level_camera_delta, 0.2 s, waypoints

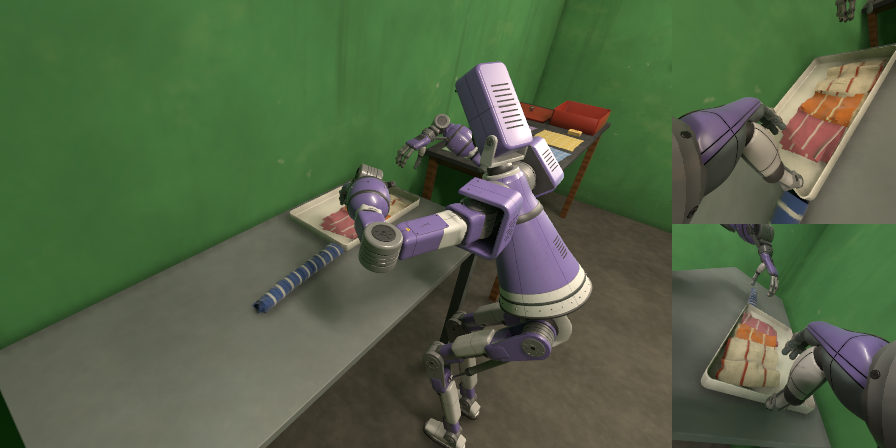R 342 719 1538, -28 94 -18, -78 -33 -53, 73, tips 15 3 125, 21 90 126, 4 91 125, -12 91 122. L 94 714 1155, -3 100 9, 32 9 -94, 77, tips 15 -1 124, 21 -93 125, 4 -93 125, -12 -94 122. Base. Camera 1702, 3 56 83, 100 -5 0

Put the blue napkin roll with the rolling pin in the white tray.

R513500501498503503501t500500500i500500500m500499500r500500500 L469501463501484501502t500502500i500500500m500500500r500500500 B500500500
